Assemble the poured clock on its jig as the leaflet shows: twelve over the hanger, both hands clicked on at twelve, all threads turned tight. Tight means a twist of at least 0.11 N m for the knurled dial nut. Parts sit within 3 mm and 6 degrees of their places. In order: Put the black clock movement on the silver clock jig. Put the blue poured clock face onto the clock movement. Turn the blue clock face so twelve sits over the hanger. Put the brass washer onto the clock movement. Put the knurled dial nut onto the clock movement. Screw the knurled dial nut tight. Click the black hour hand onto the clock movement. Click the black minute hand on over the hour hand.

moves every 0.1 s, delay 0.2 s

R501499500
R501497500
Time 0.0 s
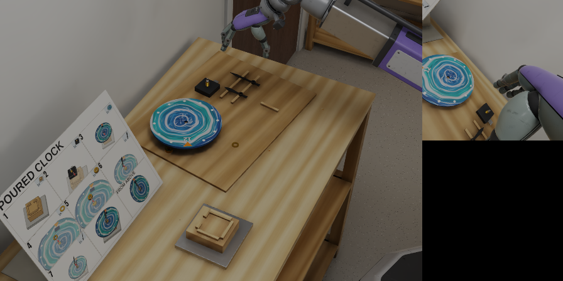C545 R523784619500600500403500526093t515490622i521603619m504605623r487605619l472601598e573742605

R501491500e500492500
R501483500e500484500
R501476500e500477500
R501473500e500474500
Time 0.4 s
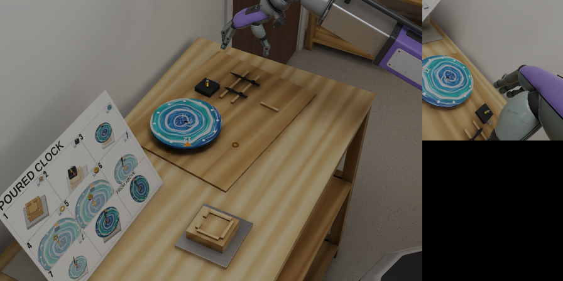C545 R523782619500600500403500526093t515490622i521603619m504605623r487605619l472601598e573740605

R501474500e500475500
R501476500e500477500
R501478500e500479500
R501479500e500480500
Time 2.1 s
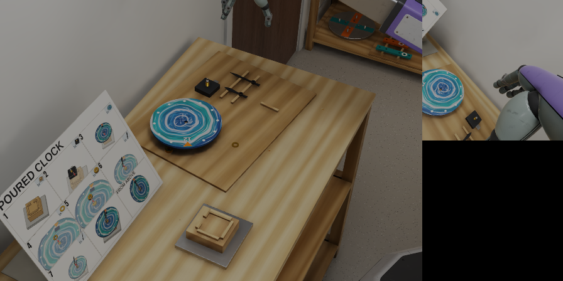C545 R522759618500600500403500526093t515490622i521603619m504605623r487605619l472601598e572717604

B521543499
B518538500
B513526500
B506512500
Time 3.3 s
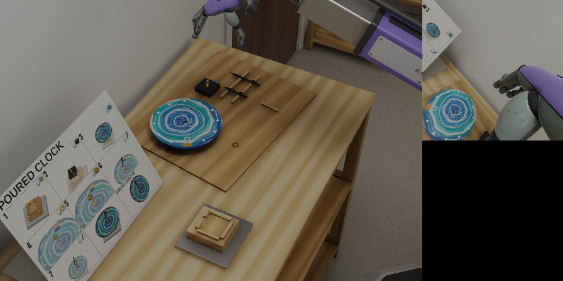C545 R505759598500600500403500526093t515490622i521603619m504605623r487605619l472601598e555717584

R498523521500504500500t500508500i500492502m500492500r500492500l500494503
R496532530500506500500t500510500i500490503m500490500r500490500l500492504
R496540536500508500500t500511500i500493502m500489500r500489500l501492504
R496545540500508501500t500505500i500494502m500495500r500496500l501494503
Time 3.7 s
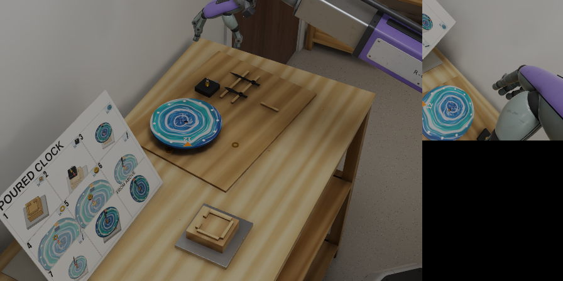C545 R505767605501600500405501530087t515496622i521598621m504599623r488599620l472597601e554721587

R495548543501509501500t500504500i500498501m500495500r500496500l500498501
R495547543501509500500t500503500i500496501m500497500r500497500l500498501
R495548543501509500500
R495548542501509500500t500504500i500496501
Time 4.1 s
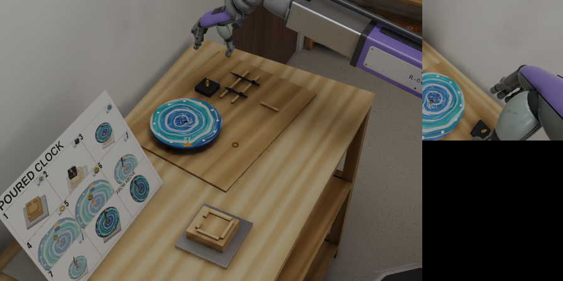C545 R502786622500600499409500542072t515504622i521591622m504591623r488591620l472591604e551737599

R496547541501508501500t501518499i500490501m500495500
R495546540501508501500t500500499i499500500m500499500
R497542533501507500500t500497500i500502500
R498536523501505500500m500502500
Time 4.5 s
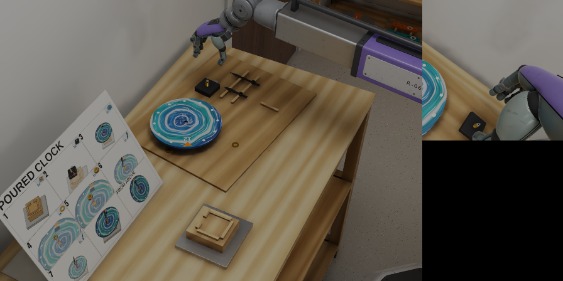C545 R499807639500600499415500552056t515514622i521584623m504587623r488589620l472589604e546754612

R499527514
R500518508t500498500
R500509503
hold
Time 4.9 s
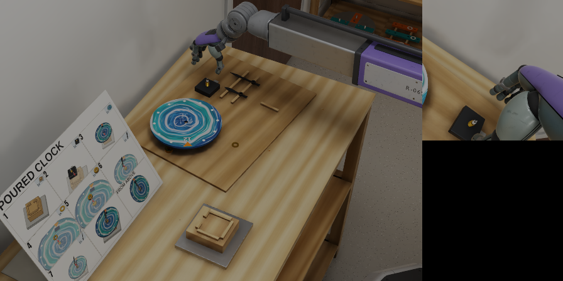C545 R498821648500600500418500557066t515507622i521588623m504588623r488589620l472589604e543768620

hold
hold
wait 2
R502497499
hold
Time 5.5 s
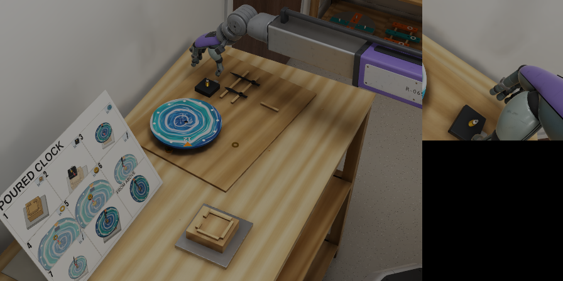C545 R498823649500600500418500557066t515507622i521588623m504588623r488589620l472589604e543770621

hold
hold
R501505500
R501512500
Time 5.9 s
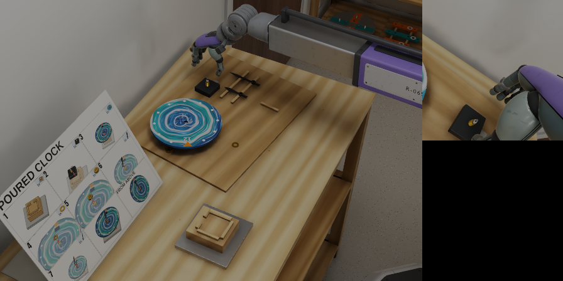C545 R498822649500600500418500557066t515507622i521588623m504588623r488589620l472589604e543770620

R500521500
R500527500499501501500
R501528500
R501524500500500500500
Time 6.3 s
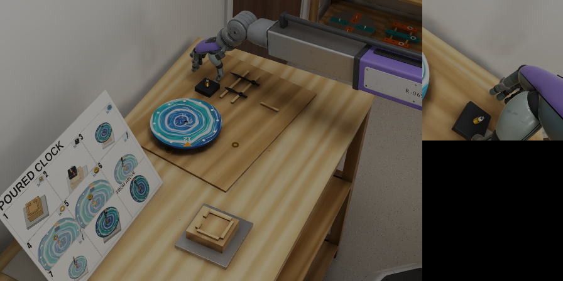C545 R498829649500600500418500557066t515506622i521588623m504588623r488589620l472589604e543774621

R501518500
R501514500
R501507500
hold
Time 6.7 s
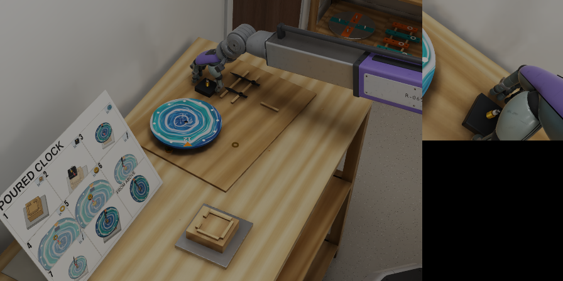C545 R498839649500600500418500558066t515506622i521588623m504588623r488589620l472589604e543783621

hold
Rt500502500i500499500m500498500r500499500l500499500
Rt500505500i500496500m500495500r500496500l500496501
Rt500509500i500492500m500491500r500492500l500493502
Rt500511500i500490500m500489500r500490500
Rt500509500i500495500m500495500r500490500l500494502
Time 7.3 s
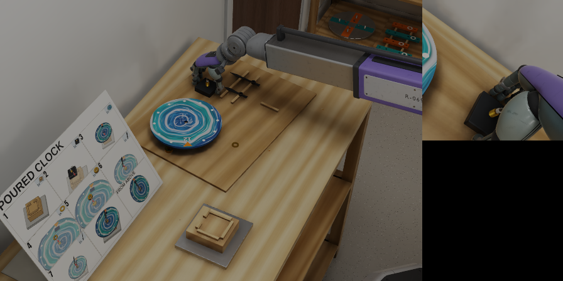C545 R498840649500600500418500558063t515508622i521587623m504586623r488588620l472588604e543785621

Rt500496500i500501500m500499500r500496500l500494501
Rt500506499i500497500m500498499r500499500
Rt501515497i500492500m500496499r500498499
R501498500t501522496i500488499m500494498r500496499
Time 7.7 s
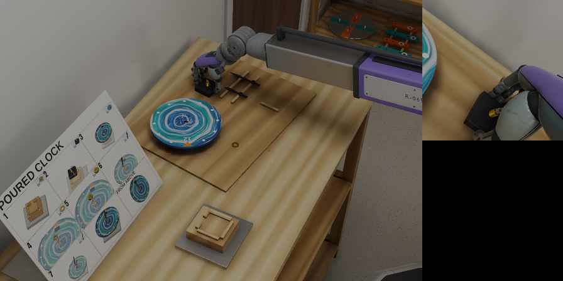C545 R498840649500600500418500558053t515512623i521581623m504580623r488579620l472580607e543785621

R501490500t501520496m500493498
R501482500t500522495i499485498m500490498l500498501
R501479500l500497501
R500479500
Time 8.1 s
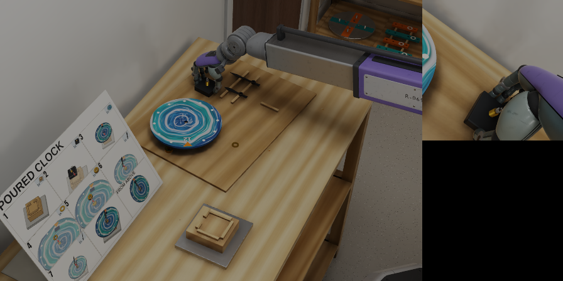C545 R498839649500600500418500558051t516514622i521580623m504580623r487579619l472577607e543784621

R500487499i500486499
R501494499
R501498500
hold
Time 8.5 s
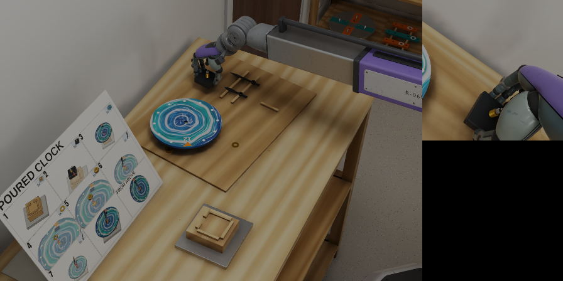C545 R498832649500600500418500558050t516514622i521579623m504579623r487578619l472574608e543778621

hold
hold
R501491498
R501482494
R502471482500496500500
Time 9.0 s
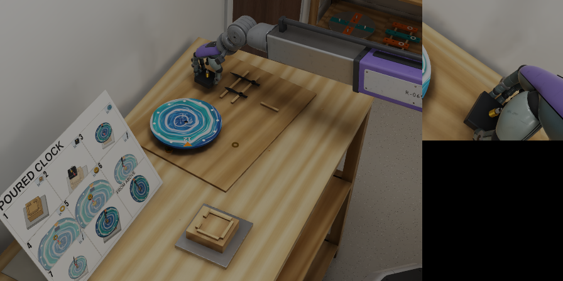C545 R498831649500600500418500558050t516514622i521579623m504579623r487578619l472574608e543778621

R502467468500491500500
R503474451500484500500
R504489439500478500500t499522495m501491499
R503497433500474500500
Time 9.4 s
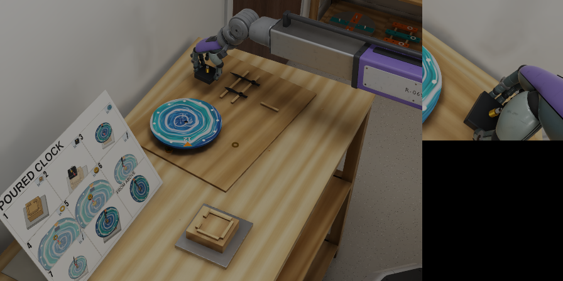C545 R498821641500600500415500553050t516514622i521579623m504579623r487578619l472574608e544769615

R503499431499473500500
R504499431499474500500
R504499432499474500500
R504500431499473500500
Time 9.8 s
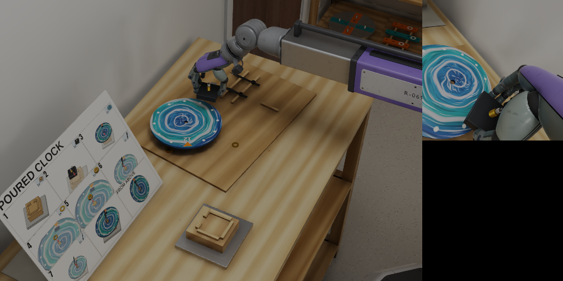C545 R500818614500600501402500520050t516514622i521579623m504579623r487579619l472574608e549766599

R503500431499473500500
R503500430499473500500
R503499431499473500500
R504499432499474500500
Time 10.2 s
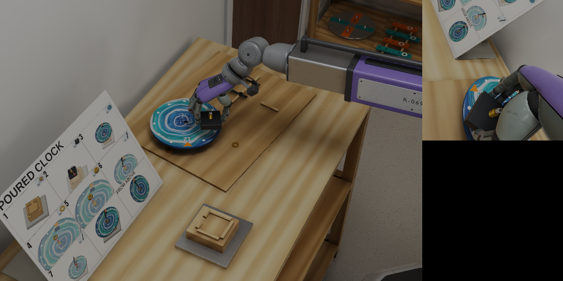C545 R501818585500600501402500482050t516514622i521579623m504579623r487579619l472574608e551766583

R504499432498474500500
R504500431498473499500
R503500431499473499500
R503499431499473500500
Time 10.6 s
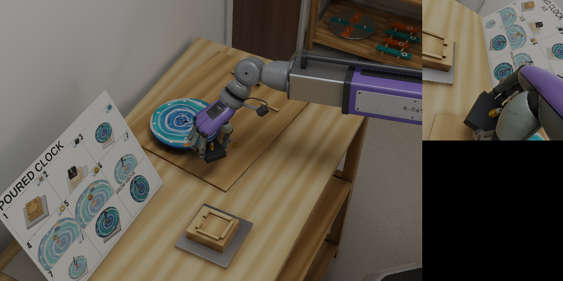C545 R503818556499600501415500447050t516514622i521579623m504579623r487579619l472574608e549766566

R503499432499474500500
R503503438499477500500t498522495
R503507448499480500500
R502512466499487500500
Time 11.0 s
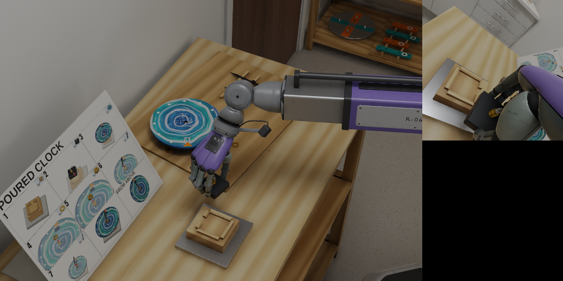C545 R504818528500600501442501419050t516514622i521579623m504579623r487579619l472574608e542766548

R501514483
R501509495499499500500
R501502499
hold
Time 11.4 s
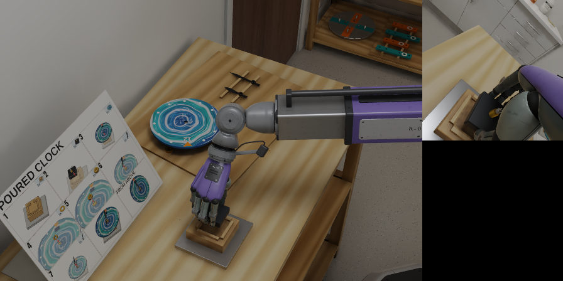C545 R505823512500600501458501409050t515514622i521579623m504579623r487579619l472574608e538770537

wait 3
R501499502
Rt501522495r501496500
hold
hold
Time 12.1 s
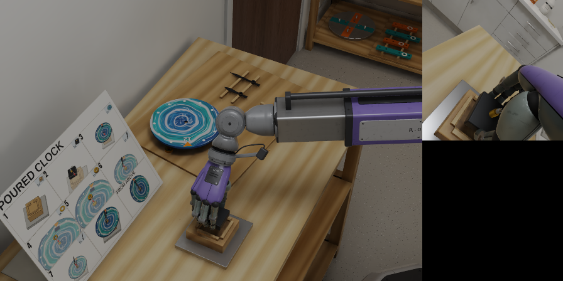C545 R505824512500600500459500409050t515514622i521579623m504579623r487579619l472574608e538771537

R501504501499501500500
R502510501499502500500
R502512501
R501511501500501500500
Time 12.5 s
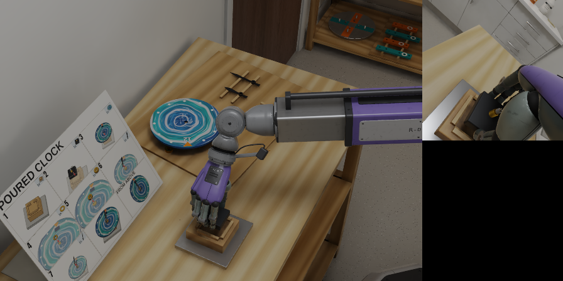C545 R505825512500600500458500409050t515514622i521579623m504579623r488579620l472574608e538771537

R501509501
R501507500
R501504500
hold
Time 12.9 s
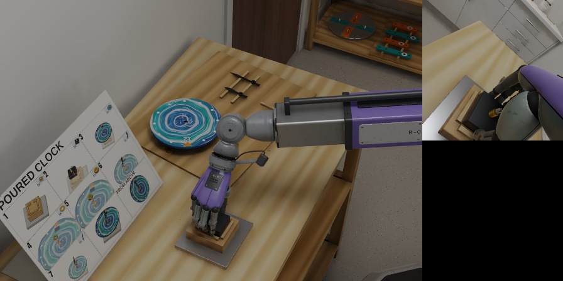C545 R505830512500600499456499410050t515514622i521579623m504579623r488579620l472574608e539776537

hold
R501501501t500512498i500493500m500495499r500498500
R501499501t499500500i500499500m500499500r500499500
Rt500499500i500501500m500501500r500501500l500501500
Rt500499500
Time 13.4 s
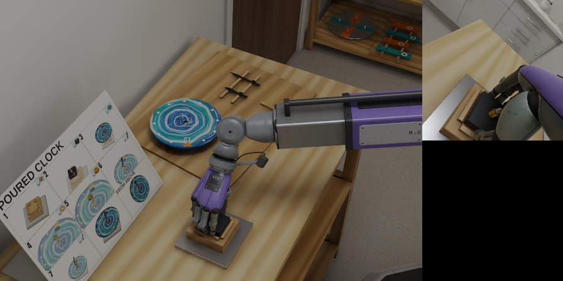C545 R505830512500600500456500410051t515514622i521580623m504579623r488579620l472574608e539776537

Rt500499500i500501500m500501500r500502500l500502500
Ri500501500m500501500l500502500
Rt500495500i500505500m500505500r500505500l500506499
R501497500t500494499i500506500m500507500r500507500l500509498
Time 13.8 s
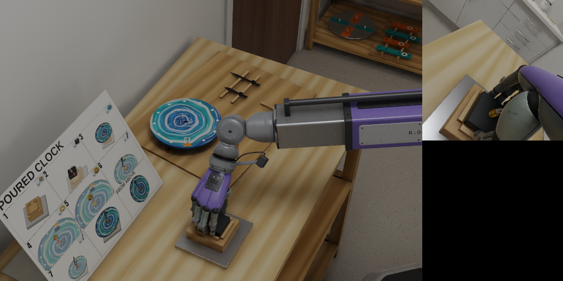C545 R505830512500600500457500410054t515512623i521581623m504581623r488581620l472576608e539776537

R501490500t500496499m500505500l501509498
R501479501t500507500i500497500m500495500r500496500l501495501
R502462504t500512500i500492500m500490500r500490500l500489502
R503455511504497501500i500490500m500488499r500489500
